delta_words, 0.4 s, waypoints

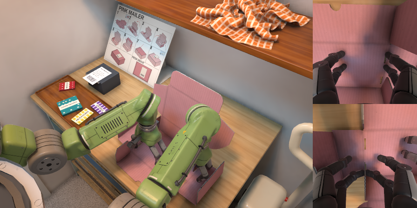R 122 733 414, 1 100 1, -73 0 69, 60, tips 18 -38 146, 18 38 146, -18 7 139, -18 -7 139. L -29 763 504, 2 100 0, -72 1 69, 95, tips 19 56 147, 18 -56 146, -18 -55 147, -18 57 146. Base. Camera 1580, 0 71 70, 100 0 0

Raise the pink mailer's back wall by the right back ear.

R left 6 down 12 near 6 tipaway 0 close 1t500500500i500500500m500492496r500508496 L left 3 down 11 tipleft 1 close 1t500499500i500500500m500499500r500499501 B500500500
